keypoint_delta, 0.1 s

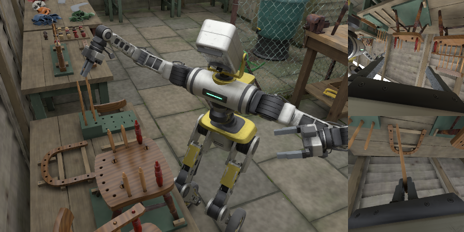R -403 619 1184, -45 79 -42, 67 0 -74, 9. L 370 615 715, -92 34 20, -21 0 -98, 110. Base. Camera 1089, 2 58 81, 100 -3 0

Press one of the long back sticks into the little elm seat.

R512479441510502495499502508 L500500500
